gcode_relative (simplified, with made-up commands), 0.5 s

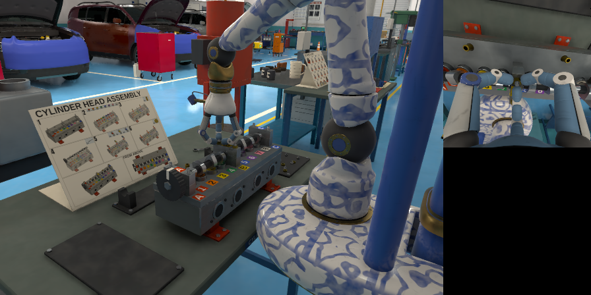R 404 -5 178, 0 0 -100, -40 -92 0, 15, tips 0 -16 132, 14 7 131, -14 8 132. Base. Camera -86 712 507, 52 -77 -37, -82 -57 2

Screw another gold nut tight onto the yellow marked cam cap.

G91 G1 X0.3 Y-0.5 Z-0.5 A-0.1 B0.0 C59.3 S18.0
M100 (thumb) 0.0 -1.4 0.0
M100 (index) 0.9 1.2 1.0
M100 (middle) -1.0 0.4 1.0
